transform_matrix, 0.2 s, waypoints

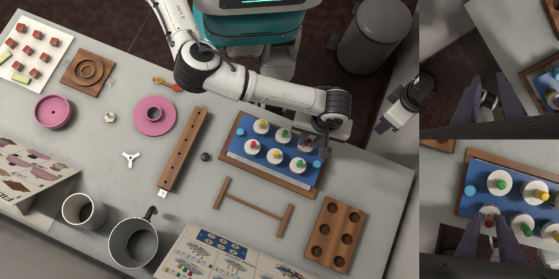R 427 120 113, 0 0 -100, -35 -94 0, 26. L 409 310 163, 0 0 -100, 64 -77 0, 28. Base. Camera 728 -157 1185, -29 1 -96, 7 100 -1
right matrix: 0.938 -0.348 -0.001 0.427 -0.348 -0.938 0.001 0.120 -0.001 -0.001 -1.000 0.113; gripper: 0.026
left matrix: 0.770 0.638 0.002 0.409 0.638 -0.770 0.001 0.310 0.003 0.001 -1.000 0.163; gripper: 0.028
base: 0.000 0.000 0.000

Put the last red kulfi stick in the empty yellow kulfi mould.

left matrix: 0.770 0.638 0.004 0.409 0.638 -0.770 0.001 0.310 0.004 0.001 -1.000 0.163
